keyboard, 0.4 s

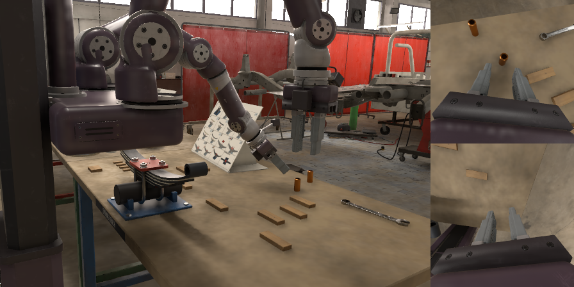R 186 156 736, 0 100 1, 79 0 -62, 28. L 239 339 1256, 69 72 7, 9 1 -100, 43. Base. Camera 425, 0 20 98, 100 -2 0

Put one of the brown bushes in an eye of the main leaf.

B 95 17 0.0
